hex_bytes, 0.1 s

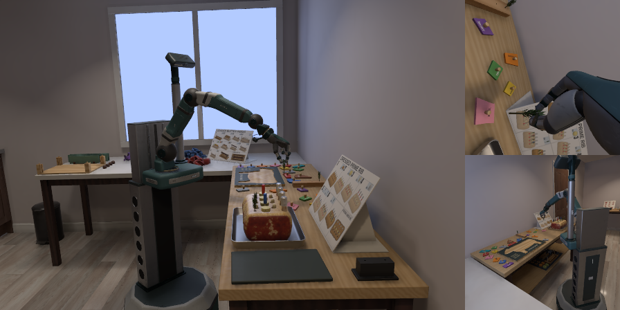R 240 332 1566, 12 87 -48, 97 0 23, 4, tips 15 32 125, 16 57 126, 7 45 65. Base. Camera 559, -1 19 98, 100 3 0

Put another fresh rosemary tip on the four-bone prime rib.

72473F81A82D7F9864FFF800800800800800800800800800800800800
